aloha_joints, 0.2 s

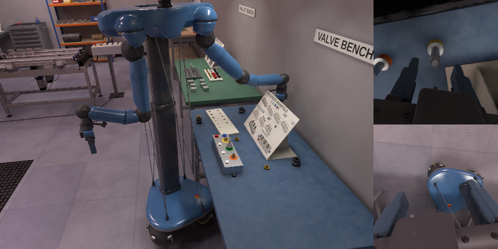R joints 97 -7 120 0 -113 0, 43 -514 152, 0 0 -100, -99 12 0, 94. L joints 75 38 49 0 -87 -29, 220 763 108, -1 -1 -100, 73 -69 0, 53. Torso joints 845. Base. Camera 1294 -594 959, -75 41 -52, 50 87 -3
[1.317, 0.663, 0.852, -0.007, -1.524, -0.501, 0.56, 1.692, -0.118, 2.095, -0.003, -1.979, -0.003, 1.00, 0.845, 0.000, 0.000, 0.000]

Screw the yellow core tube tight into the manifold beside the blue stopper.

[1.318, 0.689, 0.719, -0.007, -1.413, -0.501, 0.56, 1.691, -0.118, 2.095, -0.003, -1.978, -0.002, 1.00, 0.845, 0.000, 0.000, 0.000]
